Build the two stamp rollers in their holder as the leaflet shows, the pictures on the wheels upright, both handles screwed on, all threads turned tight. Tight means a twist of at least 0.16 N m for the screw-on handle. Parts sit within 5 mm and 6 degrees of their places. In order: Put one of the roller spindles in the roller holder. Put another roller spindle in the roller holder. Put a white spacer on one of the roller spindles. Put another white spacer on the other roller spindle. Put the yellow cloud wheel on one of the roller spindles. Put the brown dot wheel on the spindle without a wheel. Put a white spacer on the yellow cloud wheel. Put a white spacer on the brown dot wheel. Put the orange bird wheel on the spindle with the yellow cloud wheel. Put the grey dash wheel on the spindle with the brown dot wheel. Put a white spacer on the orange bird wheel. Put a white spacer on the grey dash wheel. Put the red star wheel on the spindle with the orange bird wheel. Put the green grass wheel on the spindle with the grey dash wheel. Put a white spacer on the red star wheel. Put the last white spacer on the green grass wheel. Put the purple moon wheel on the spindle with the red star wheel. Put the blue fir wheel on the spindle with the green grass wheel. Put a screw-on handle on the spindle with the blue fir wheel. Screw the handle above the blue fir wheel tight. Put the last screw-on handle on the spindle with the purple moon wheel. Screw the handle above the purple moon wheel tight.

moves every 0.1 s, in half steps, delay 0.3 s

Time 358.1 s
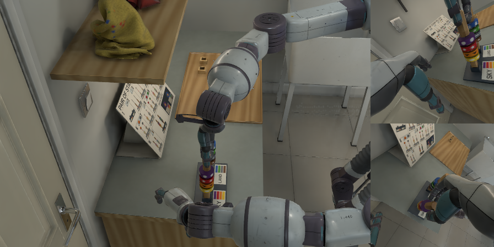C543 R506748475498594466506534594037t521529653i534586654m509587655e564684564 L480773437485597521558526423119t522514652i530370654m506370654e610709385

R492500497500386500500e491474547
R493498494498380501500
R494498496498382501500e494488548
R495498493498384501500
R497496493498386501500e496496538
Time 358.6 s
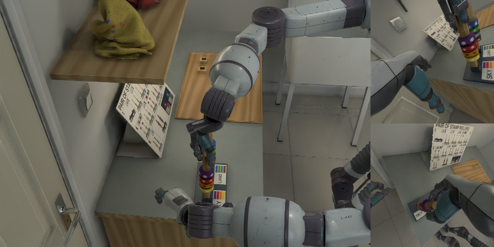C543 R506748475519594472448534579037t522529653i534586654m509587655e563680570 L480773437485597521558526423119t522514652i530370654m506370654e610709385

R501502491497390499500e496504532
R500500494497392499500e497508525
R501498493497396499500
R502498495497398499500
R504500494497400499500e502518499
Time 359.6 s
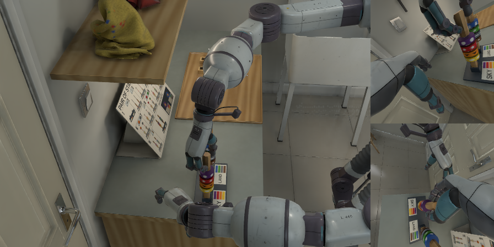C543 R506748474520594528444535425037t522529653i534586654m509587655e562683579 L480773437485597521558526423119t522514652i530370654m506370654e610709385

R507498501499398498500
R509500501501394497500
R506500504502392499500e508498447
R506500504502390499500
R505498507502390499500
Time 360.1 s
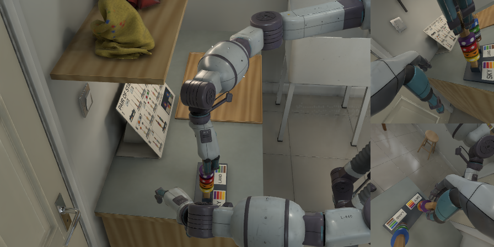C543 R506748474491594533524534409037t522529653i534586654m509587655e563687572 L480773437485597521558526423119t522514652i530370654m506370654e610709385

R505500507504386498500e511484452
R503498507503382501500e507478460
R499498509503382501500e506480472
R498498510503380501500e503480481
R498502510504394500500e501482491
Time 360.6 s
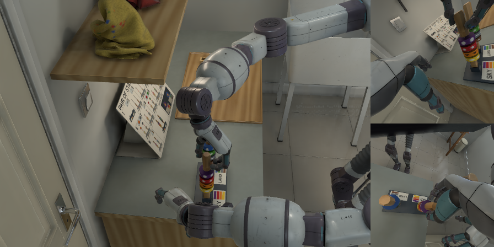C543 R507748475468594510589534468037t522529653i534586654m509587655e565686560 L480773437485597521558526423119t522514652i530370654m506370654e610709385

R499498507504416500500
R498498505504446500500
R499498503503476501500
hold
R500502500500500500500
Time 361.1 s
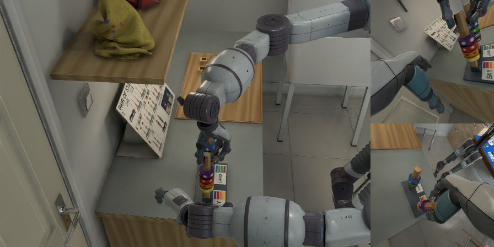C543 R507748475472594480577534554037t522529653i534586654m509587655e566682558 L480773437485597521558526423119t522514652i530370654m506370654e610709385

hold
hold
Rt500503500i500498500m500496500
Rt500505500i500496500m500495500
Rm500495500
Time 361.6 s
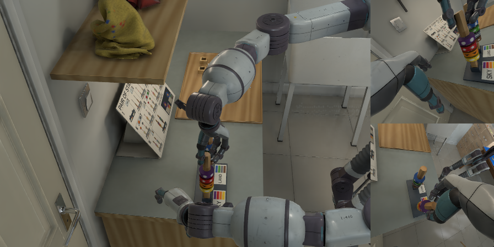C543 R507748475475594477570534562037t522529653i534586654m509587655e566682558 L480773437485597521558526423119t522514652i530370654m506370654e610709385

Rt500504500i500496500m500495500
Rt500504500i500496500m500495500
Ri500496500m500495500
Rt500499500i500501500m500495500
Rt500504499i500499500m500498499
Rt500510497i499497499m500497498
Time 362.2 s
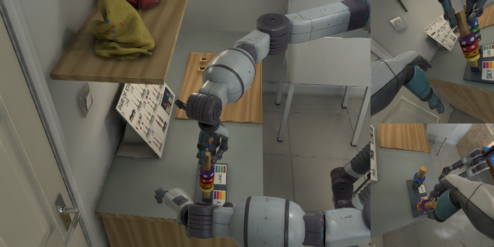C543 R507748475474594477571534562025t522535653i534581654m509580655e566682558 L480773437485597521558526423119t522514652i530370654m506370654e610709385

Rt500512497i499496499m500497498
R498500501t500509498
Rt500509498m500495498
hold
hold
hold
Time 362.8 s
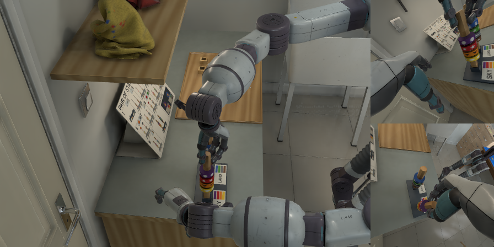C543 R506748475475594478571534562023t522536653i533580654m509579655e566682558 L480773437485597521558526423119t522514652i530370654m506370654e610709385

hold
R500500500501512502500
R501500497501534502500
R502500495498566501500
R503500492498594501500e502512499
R501500491500612500500t501509498i500496499m499494498
R501500491500618500500t502511498m499493498e497510514
R499502492498620501500t502512497i499495499m500492497e491514532
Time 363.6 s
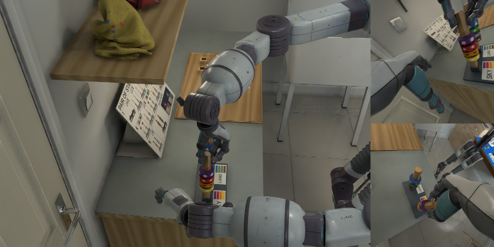C543 R506748475470594484583534544023t521536653i533580654m509579655e566683557 L480773437485597521558526423119t522514652i530370654m506370654e610709385

R497500493499620503500t502513497e489510546
R493500494499618503500i499495499e487490553
R494500496498614501500e487482557
R492500497496610502500
R493502499496606502500
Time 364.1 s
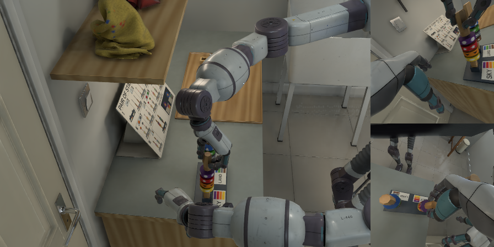C543 R507748474471594518581535453023t522536653i534580654m509579655e565686560 L480773437485597521558526423119t522514652i530370654m506370654e610709385

R492502501499604503500
R493500503499602503500
R494500500499600503500
R493502503498600501500
R493502505500600500500e498496527
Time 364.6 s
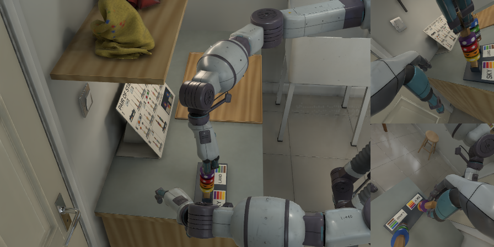C543 R506748474498594535507535407023t522536653i534580654m509579655e563683573 L480773437485597521558526423119t522514652i530370654m506370654e610709385

R494500507501600502500e499500520
R496500506501598502500e498494512
R497500508503600501500
R499502509502602499500
R501500508502606499500e500486485
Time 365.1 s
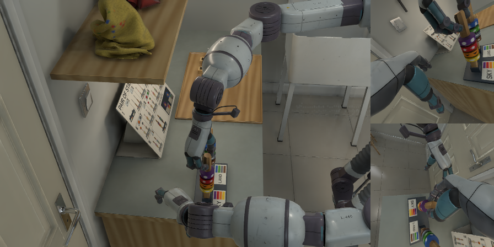C543 R505748474525594523432534435023t522536653i534580654m509579655e562682580 L480773437485597521558526423119t522514652i530370654m506370654e610709385

R501500508503608501500e501486476
R503500507503612501500e501492467
R505500507502614499500e504502462
R507500506502616499500e507506454
R507500506502618499500e507512449
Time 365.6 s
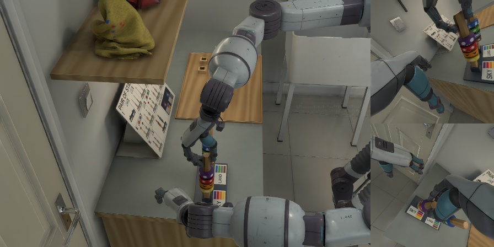C543 R505748475534594494407534514023t522536653i534580654m509579655e562679579 L480773437485597521558526423119t522514652i530370654m506370654e610709385

R508500503501620497500e508518447
R510502502501606497500
R508500499501584497500
R506500500502554499500
R504500498501524497500
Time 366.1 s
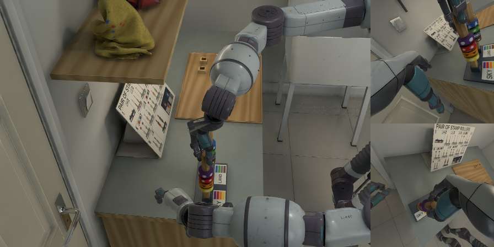C543 R505748476512594467465535587023t522536653i534580655m509579655e563681570 L480773437485597521558526423119t522514652i530370654m506370654e610709385

hold
R500500500
R500500500500500500500
Rt501506498i499497499m500496498
Rt501500500i500499500m500500501
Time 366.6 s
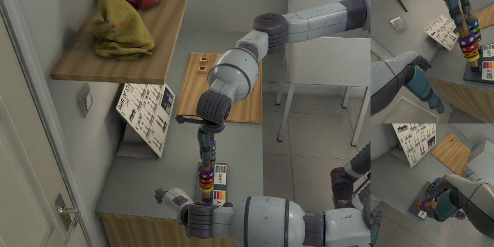C543 R506748476499594466504534594022t522537653i534580655m509579655e564685564 L480773437485597521558526423119t522514652i530370654m506370654e610709385

Rt500499500i500501500m500501500
R500498500i500501500
Rt500499500i500501500m500502500
Ri500502500m500502500
Rt500495500i500505500m500505500
Rt500494500i500506500m500506500
Rt500495500i500503500
Rt500498500
